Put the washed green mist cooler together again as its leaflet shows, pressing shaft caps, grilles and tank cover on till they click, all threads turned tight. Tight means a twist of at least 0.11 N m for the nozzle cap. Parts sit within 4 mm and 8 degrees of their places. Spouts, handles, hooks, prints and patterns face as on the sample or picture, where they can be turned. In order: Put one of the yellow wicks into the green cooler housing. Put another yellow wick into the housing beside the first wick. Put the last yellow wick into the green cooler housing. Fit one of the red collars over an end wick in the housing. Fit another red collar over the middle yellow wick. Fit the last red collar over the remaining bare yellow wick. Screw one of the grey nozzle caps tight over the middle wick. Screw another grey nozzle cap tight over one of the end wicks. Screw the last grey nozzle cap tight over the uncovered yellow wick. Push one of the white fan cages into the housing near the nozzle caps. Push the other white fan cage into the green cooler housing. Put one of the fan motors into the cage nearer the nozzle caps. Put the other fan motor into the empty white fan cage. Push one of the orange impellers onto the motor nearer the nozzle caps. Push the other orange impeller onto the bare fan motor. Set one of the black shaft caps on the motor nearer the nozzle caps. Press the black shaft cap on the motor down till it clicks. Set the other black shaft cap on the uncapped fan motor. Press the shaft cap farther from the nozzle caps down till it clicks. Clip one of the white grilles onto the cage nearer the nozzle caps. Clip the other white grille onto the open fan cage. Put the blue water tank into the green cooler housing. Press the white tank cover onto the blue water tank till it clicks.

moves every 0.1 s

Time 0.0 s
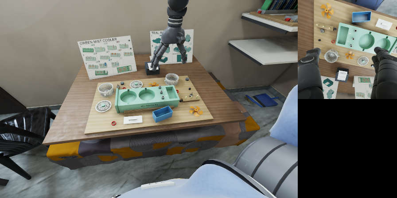C546 R527579391500600500405500469152t500408677i515590678m485590678e623471342 E482547

R499499499
hold
hold
Re502500503
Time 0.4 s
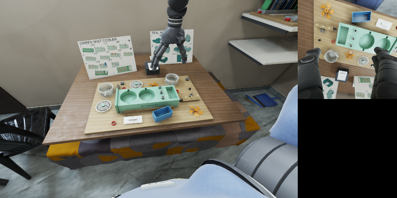C547 R527580391500600500405500469152t500408677i515590678m485590678e623471343 E482547

R500499498e502497504
Re502496504
Re502497505
Re502496506
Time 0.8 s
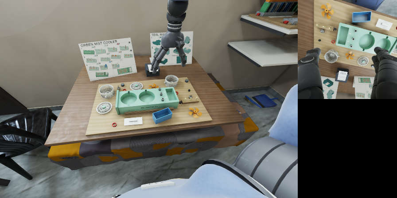C546 R527584391500600500405500470152t500408677i515590678m485590678e623474344 E482547

Re502494507
Re501493507
Re501492507
Re501492508
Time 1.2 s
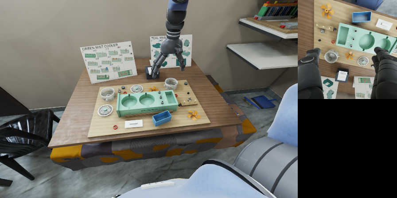C547 R527592391500600500405500469152t500408677i515590678m485590678e622477347 E482547

R499499499e502492508
Re501492508
Re501492508
Re501492508
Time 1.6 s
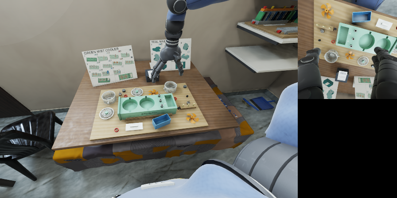C547 R527600391500600500405500469152t500408677i515590678m485590678e622480350 E482547

Re501492508
Re501492508
Re501492508
Re501492508
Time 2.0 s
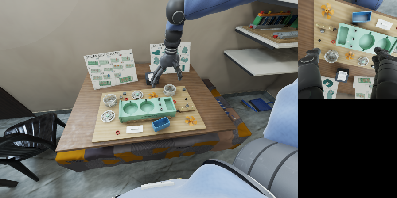C547 R527609391500600500405500469152t500408677i515590678m485590678e621484353 E482547

R499498498e500491508
Re500491508
Re500491508
Re499491508
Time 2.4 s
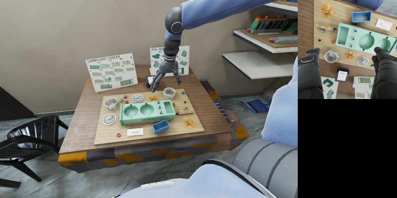C547 R526618391500600499405500469152t500408677i515590678m485590678e620488357 E482547

Re500493506
Re501496505
Re501497504
R500497499
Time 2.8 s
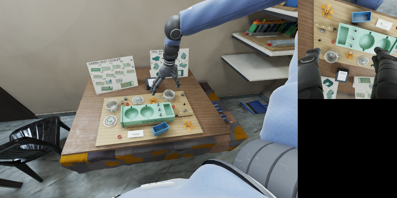C547 R527625391500600500405500469152t500408677i515590678m485590678e619492359 E482547

Re501499502
R499497498
hold
hold
R499498499
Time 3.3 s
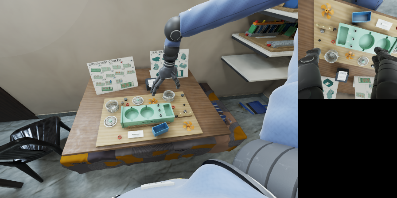C547 R527626391500600500405500469152t500408677i515590678m485590678e619492359 E482547

hold
hold
R501499498t500506500i500494500m500494500e505506501
R503500498t500512500i500488500m500488500e509512502
R506503497501499500500t500511500i500489500m500489500e512517501
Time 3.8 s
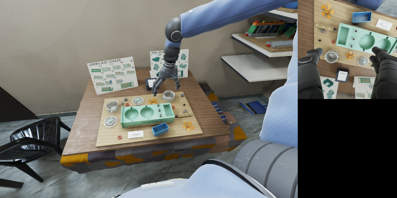C547 R527627391500600500405500469146t500415677i515583679m485583679e621494360 E482547

R509505497501497499500t500509499i500490499m500490499e515519500
R512506496500495500500t500507499i500490499m500490499e519524499
R514507495500492500500t500506500i500489500m500489500e521527498
R515508495500490500500t500506500i500488500m500488500e519521496
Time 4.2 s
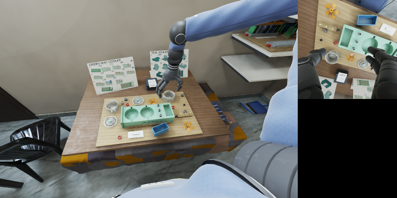C547 R533631390500600500408500460119t500426677i515568678m485568678e628503359 E482547

R515509495500490499500t500507500i500488500m500488500
R514508496500490500500t500508500i500488500m500488500
R513509496500489500500t500508500i500488500m500488500
R514509496500489500500t500508500i500488500m500488500e517518494
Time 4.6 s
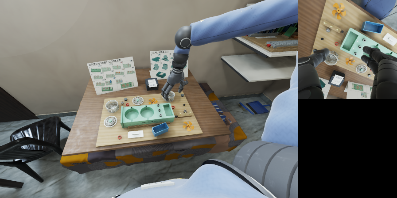C547 R540635389500600500416500446095t500436677i515553678m485553678e634508357 E482547

R514509496500489499500t500509500i500488500m500488500e519523495
R515510496500490499500t500510500i500488500m500488500e519522494
R513510496501490500500t500510500i500488500m500488500e514514493
R513510496501489500500t500510500i500488500m500488500
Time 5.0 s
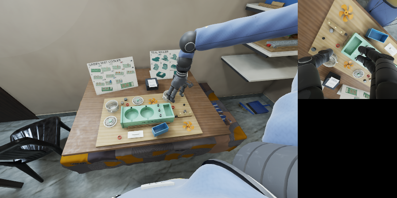C547 R545639387500600500424500435072t500446677i515541678m485541678e640515354 E482547

R513509496500489500500t500511500i500488500m500488500
R512510496500490500500t500512500i500488500m500488500
R512511496500490500500t500512500i500488500m500488500
R512512496500489499500t500512500i500490500m500490500
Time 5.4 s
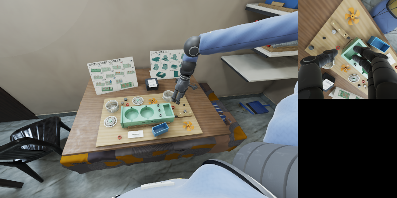C546 R551644387500600500435500424044t500460677i515526678m485526678e645519351 E482547

R511513496500489499500t500512500i500495500m500495500e512518495
R510513497500490500500t500512500i500497500m500497500e513523494
R510514497500490500500i500499500m500499500e512519494
R507513497501492500500t500506498i500493498m500493498
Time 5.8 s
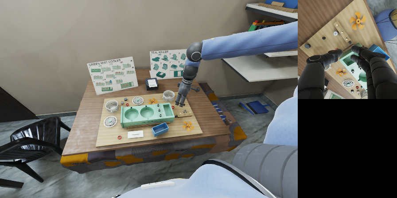C547 R556652386500600500450500413023t500475677i515520678m485520678e649526349 E482547

R505512498501495500500t500503500i500499500m500499500
R503510498500497500500t500507498i500496499m500496499
R501507498t500514495i500491497m500491497
R500505498t500501500i500501500m500501500
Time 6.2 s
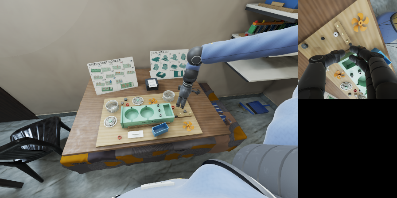C547 R557657385500600500453500411005t500485673i515513676m485513676e650529349 E482547

R499502499t500496502i500505501m500505501
R499500499
hold
Ri500501501m500501501
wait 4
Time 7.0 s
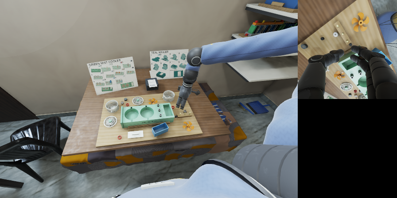C547 R557657385500600500453500412018t500479676i515520678m485520678e650530349 E482547

R499497498
hold
R499497498
R499498498
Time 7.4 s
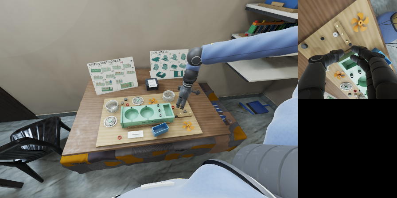C546 R557657385500600500453500412018t500479676i515520678m485520678e650529349 E482547

hold
R499499499
R500503499
R501509499501499500500e505513498
R503518498e506522498
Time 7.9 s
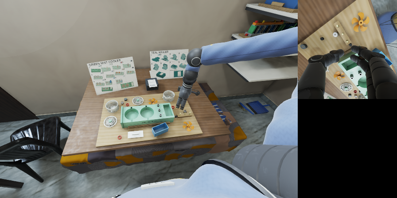C546 R558659385500600500454500411018t500479676i515520678m485520678e651531349 E482547

R505527498e505523499
R504528499500500500500e504522500
R502525499e502523501
R500517499e502518500
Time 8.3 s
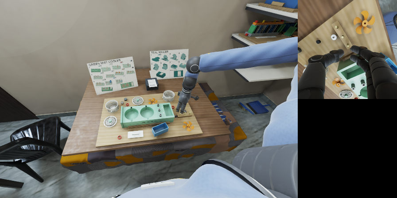C547 R559671385500600500454500411018t500479676i515520678m485520678e651541350 E482547

R500510498
R500503498
hold
hold
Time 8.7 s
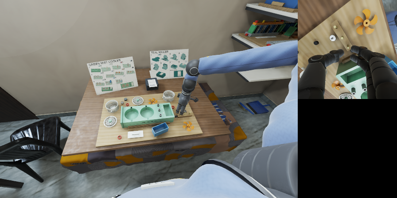C547 R559674385500600500454500411018t500479676i515520678m485520678e651543350 E482547

R499499499
hold
hold
hold
R498499499
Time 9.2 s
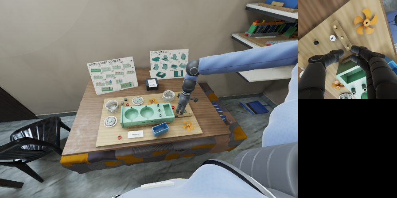C547 R559674385500600500454500411018t500479676i515520678m485520678e651543350 E482547

R497500500
hold
R499500499
hold
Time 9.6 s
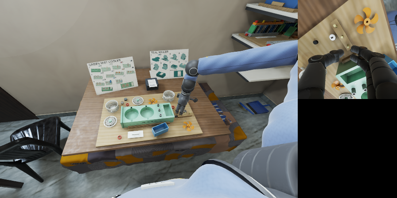C547 R559674385500600500454500411018t500479676i515520678m485520678e651543351 E482547

hold
hold
R499501498
R500505498
R500510498
